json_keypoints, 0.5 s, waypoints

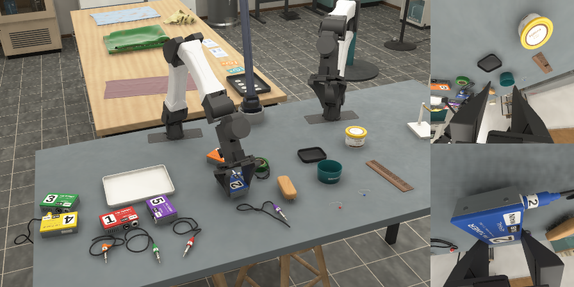R 466 -153 25, 52 15 -84, -27 96 1, 60. L 255 206 156, 46 -18 -87, 64 75 19, 45. Camera 1529 -363 831, -85 12 -51, 17 99 -4
{"right": {"points": [403.5, -171.2, 125.5, 476.7, -191.1, 24.4, 455.1, -114.3, 25.1]}, "left": {"points": [198.8, 226.9, 260.3, 275.1, 229.8, 162.2, 234.0, 181.7, 150.0]}}

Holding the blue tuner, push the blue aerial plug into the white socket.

{"right": {"points": [405.4, -171.9, 114.7, 478.8, -186.4, 14.5, 459.7, -119.3, 15.1]}, "left": {"points": [209.3, 272.6, 247.3, 282.0, 281.3, 147.0, 257.1, 222.1, 144.4]}}
